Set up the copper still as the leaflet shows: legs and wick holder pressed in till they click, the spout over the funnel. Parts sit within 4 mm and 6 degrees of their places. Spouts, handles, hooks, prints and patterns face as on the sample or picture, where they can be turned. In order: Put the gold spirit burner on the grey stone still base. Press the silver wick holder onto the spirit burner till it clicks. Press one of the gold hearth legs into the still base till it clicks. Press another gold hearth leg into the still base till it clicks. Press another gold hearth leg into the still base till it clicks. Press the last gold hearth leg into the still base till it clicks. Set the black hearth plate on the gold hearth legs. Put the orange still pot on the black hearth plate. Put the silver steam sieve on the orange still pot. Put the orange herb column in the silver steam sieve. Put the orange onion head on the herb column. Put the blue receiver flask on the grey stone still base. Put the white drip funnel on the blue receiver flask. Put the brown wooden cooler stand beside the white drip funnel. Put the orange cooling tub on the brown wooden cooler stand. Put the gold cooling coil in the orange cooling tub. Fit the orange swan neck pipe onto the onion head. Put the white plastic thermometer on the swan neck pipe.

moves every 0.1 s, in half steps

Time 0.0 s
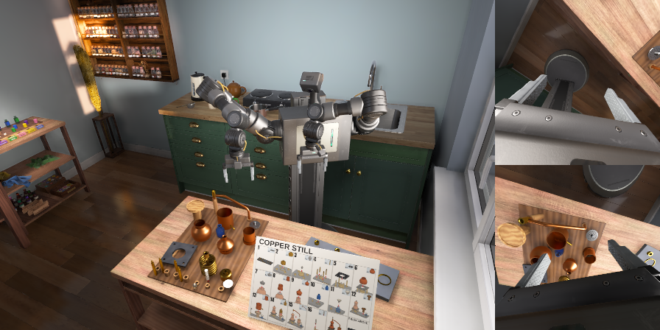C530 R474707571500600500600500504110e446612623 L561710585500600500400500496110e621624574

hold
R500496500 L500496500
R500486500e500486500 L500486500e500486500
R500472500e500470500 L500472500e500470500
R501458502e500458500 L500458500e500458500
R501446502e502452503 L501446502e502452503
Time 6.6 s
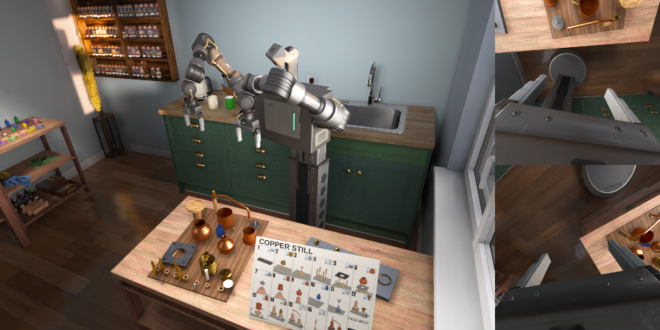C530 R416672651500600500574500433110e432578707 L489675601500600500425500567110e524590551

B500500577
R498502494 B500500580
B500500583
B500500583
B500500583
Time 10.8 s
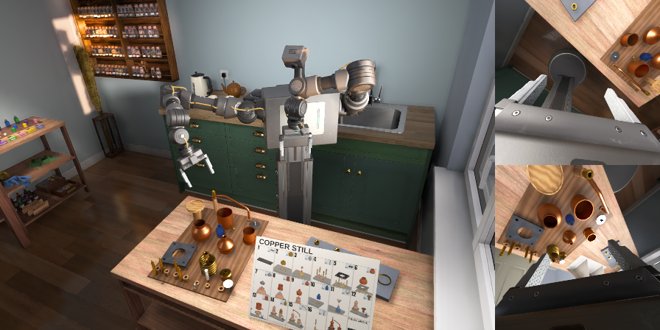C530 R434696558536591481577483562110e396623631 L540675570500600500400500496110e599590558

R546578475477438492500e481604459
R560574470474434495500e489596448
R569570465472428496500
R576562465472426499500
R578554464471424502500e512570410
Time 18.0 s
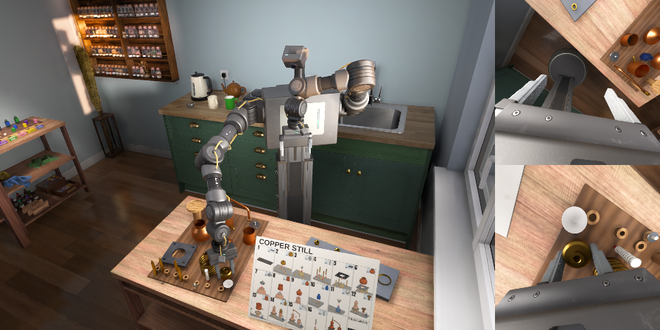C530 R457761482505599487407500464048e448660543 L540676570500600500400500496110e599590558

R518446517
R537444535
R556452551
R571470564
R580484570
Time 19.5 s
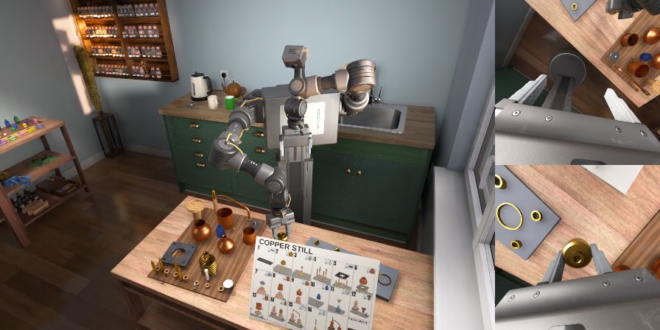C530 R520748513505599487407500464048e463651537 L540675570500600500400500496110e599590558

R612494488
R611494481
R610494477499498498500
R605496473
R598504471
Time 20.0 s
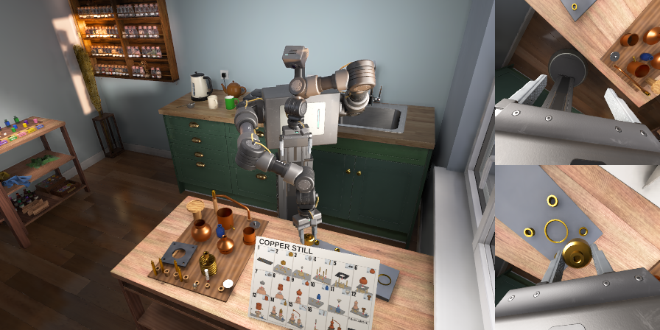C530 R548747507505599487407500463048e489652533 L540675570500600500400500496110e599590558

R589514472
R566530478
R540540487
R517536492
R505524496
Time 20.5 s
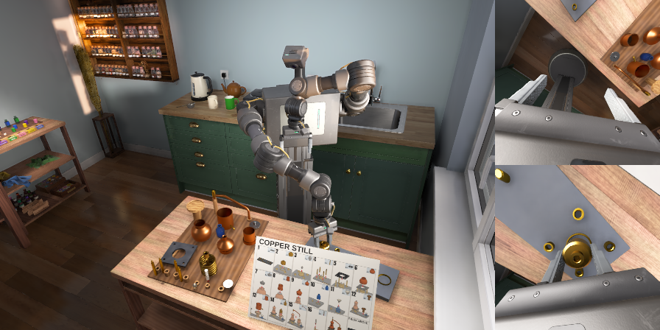C530 R560755503505599487407500463048e507659536 L540675570500600500400500496110e599590558

R499512498
hold
hold
hold
hold
hold
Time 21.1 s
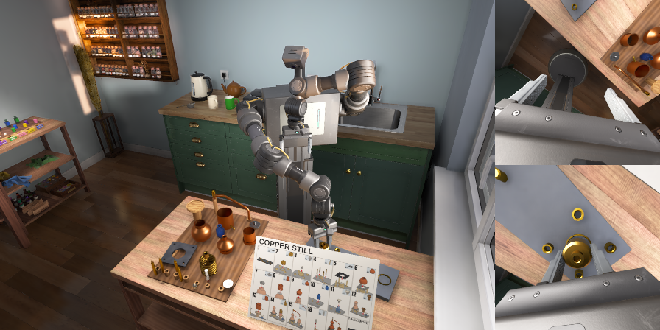C530 R560756503505599487407500463048e508660536 L540676570500600500400500496110e599590558

R500508503501500502500
R500516503504500502500
R500522503504500502500
R498522501
R500520503503500500500
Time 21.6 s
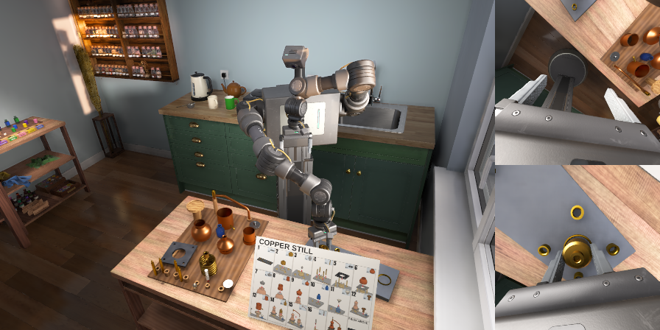C530 R560761503504599489407500463048e510663537 L540676570500600500400500496110e599590558

R500518503
R501512502500500500500
hold
hold
hold
R500504500503500500510
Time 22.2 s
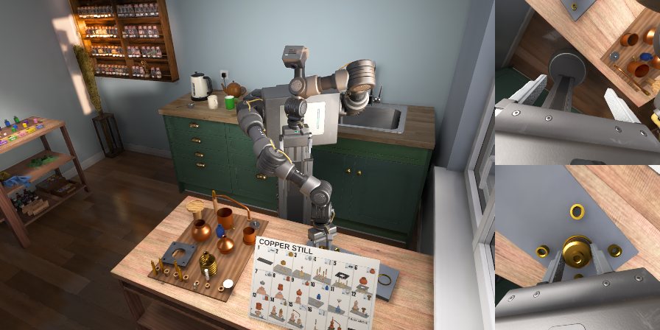C530 R560762503504599489407500464048e511664538 L540675570500600500400500496110e599590558

hold
hold
R500504500500500500500
R499500498
hold
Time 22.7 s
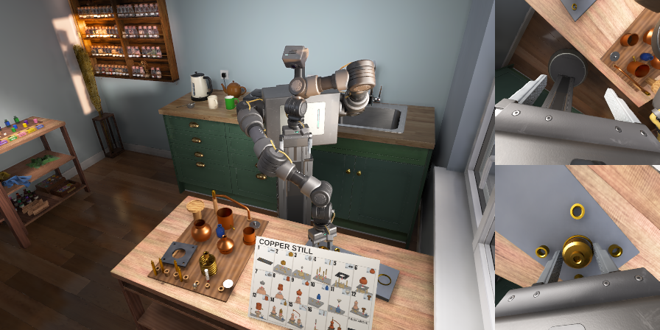C530 R560763503504599490407500464058e511665538 L540676570500600500400500496110e599590558

hold
R500486500
R498470501
R494448499
R487436500500502500469
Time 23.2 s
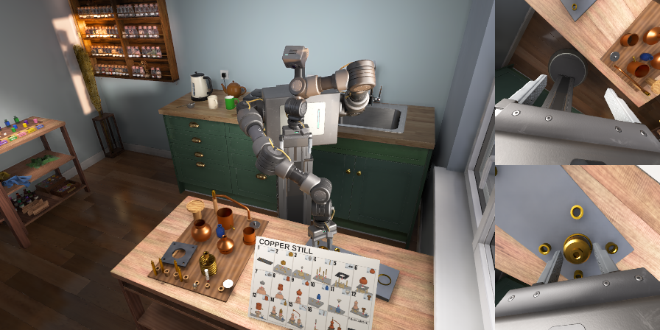C530 R560757503504599490407500464058e509661537 L540676570500600500400500496110e599590558

R463432498497506500500
R439440499497510500500
R409458496496514498500e402462484
R394476495496518498500
R382490494494518499500
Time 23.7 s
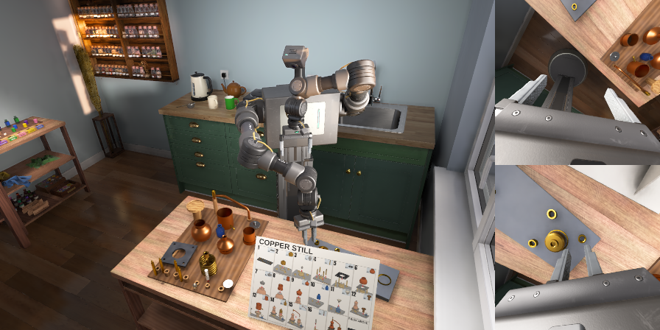C530 R543744502504599486404500473027e489651533 L540675570500600500400500496110e599590558

R381492492494518499500
R382490489494518499500
R385490487493520498500
R384490485494520499500
R384492482494518499500
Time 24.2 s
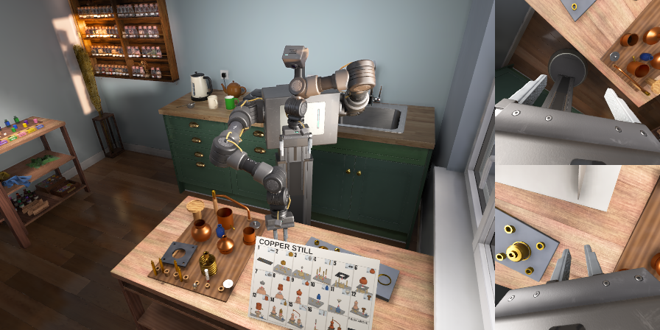C530 R513742500502598480401500489027e461649537 L540675570500600500400500496110e599590558

R383490478493518500500e415486530
R382492474493520500500e417486533
R383490471493520500500
R384490470493520500500
R385488464493518500500
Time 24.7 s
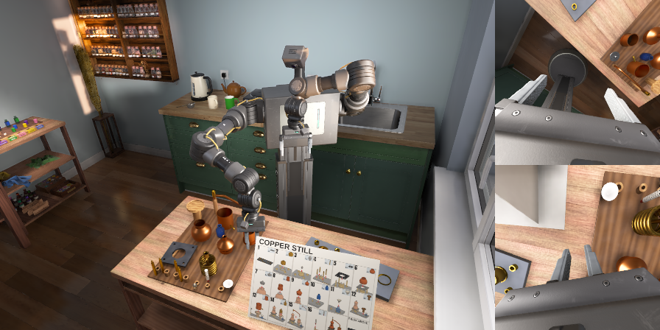C530 R483740494499597474400500506027e441647546 L540675570500600500400500496110e599590558

R387490460493518500500
R387490457494518502500
R389490456494520502500
R392490454494520502500e478494517
R394494452494518502500e489498508
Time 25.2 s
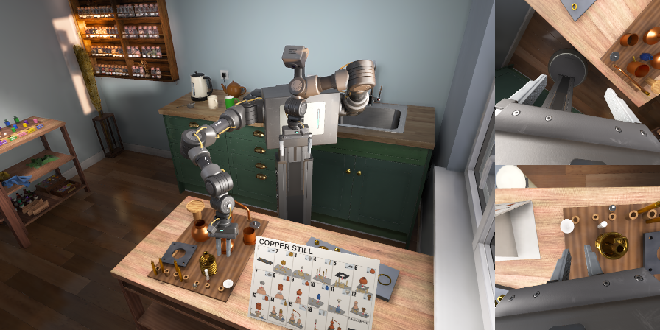C530 R455737483493595470403500522027e431646552 L540675570500600500400500496110e599590558

R401506452494518502500e498508504
R409522456494516502500
R415540457494516502500
R420552458494514502500
R436560468495510504500
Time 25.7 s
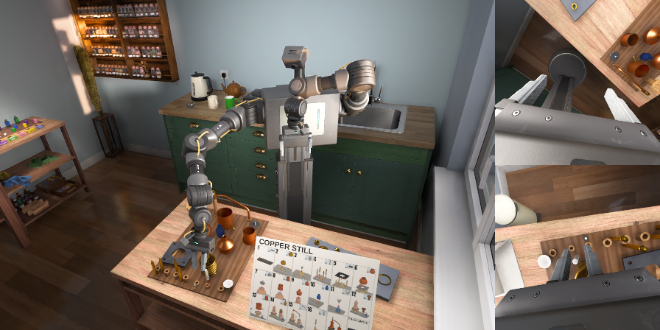C530 R431744472488594467407501536027e434653551 L540675570500600500400500496110e599590559

R456556478495508504500
R479542488
R495528496
R500514500
hold
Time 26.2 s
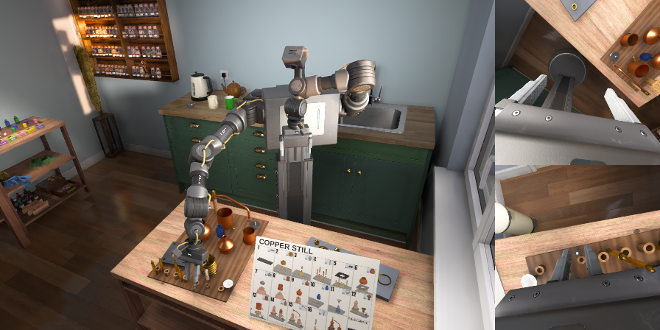C530 R425754469485593466408500539027e438661548 L540675570500600500400500496110e599590559

hold
R502500499
hold
hold
hold
R504512505
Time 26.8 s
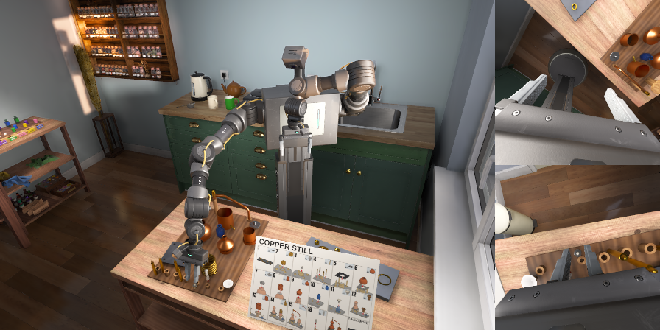C530 R425754469485593465408500539027e439661548 L540675570500600500400500496110e599590559

R508526507
R508538507
R505538504
R502532503
R501522502
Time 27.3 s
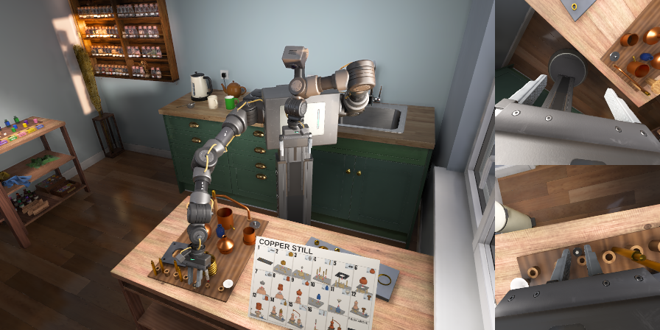C530 R426762470485593465408500539027e441667548 L540676570500600500400500496110e599590559

hold
hold
R502498499
R502500499500500500474
hold
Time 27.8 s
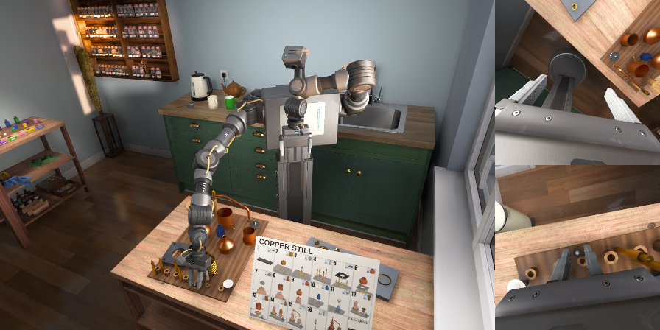C530 R426763470485593465408500539027e442668548 L540675570500600500400500496110e599590559

hold
hold
hold
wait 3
R500486500
R498470501
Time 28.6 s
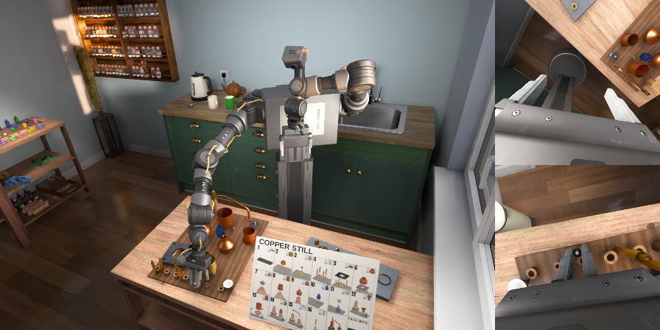C530 R426762470485593465408500539016e442668548 L540676570500600500400500496110e599590559

R498450501
R502440503
R515426504
R530422507500498500500
R555430513502496499500
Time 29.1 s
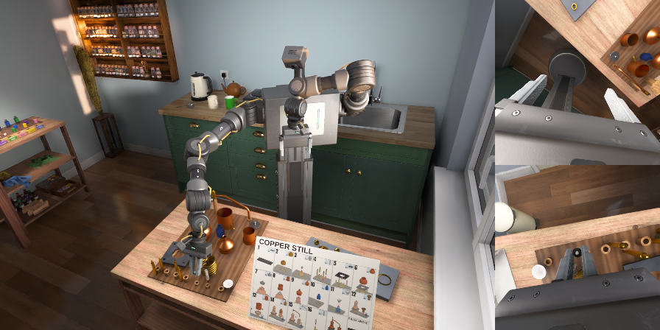C530 R430745471485592465408500539016e434656550 L540676570500600500400500496110e599590559

R576444520502496499500e490452503
R594462524500494500500
R603474527500494500500
R608484526502494499500
R611484527502494499500
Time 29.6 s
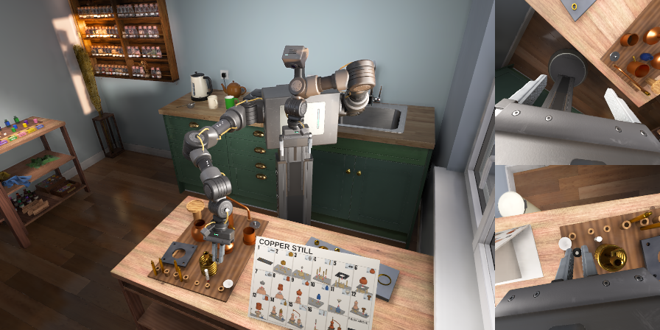C530 R455737477487593465406500534016e434648550 L540676570500600500400500496110e599590558

R609482528500494500500
R609482528500494500500
R608482526500494500500e547486472
R608484526500494500500e554484469
R608484526500494500500
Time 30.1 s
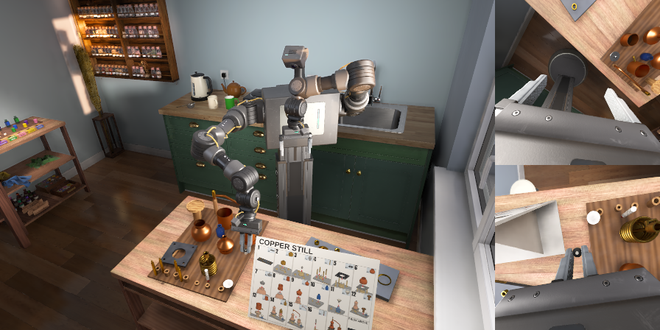C530 R482732484489592463404500529016e444645544 L540675570500600500400500496110e599590558

R607488529503494500500
R609498528503494500500
R609506528500492500500
R609512528500492500500
R607514529500494500500
